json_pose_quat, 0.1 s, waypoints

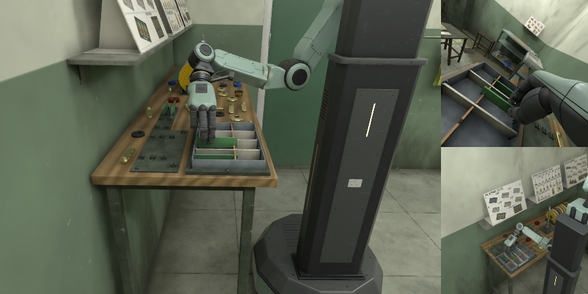R -235 509 55, -15 -1 -99, -99 -2 15, 0, tips 20 48 148, 30 66 150, 8 65 149, -13 52 67. Base. Camera -1053 483 407, 90 -2 -43, -1 -100 2
{"arm": {"position": [-0.235, 0.509, 0.055], "rotation": [0.057, 0.714, -0.696, -0.051], "gripper": 0.000, "thumb": [0.020, 0.048, 0.148], "index": [0.030, 0.066, 0.150], "middle": [0.008, 0.065, 0.149], "ring": [-0.013, 0.052, 0.067]}, "base": [0.000, 0.000, 0.000]}

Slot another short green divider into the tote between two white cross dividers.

{"arm": {"position": [-0.234, 0.510, 0.047], "thumb": [0.021, 0.066, 0.141], "index": [0.029, 0.057, 0.147], "middle": [0.008, 0.057, 0.145]}}
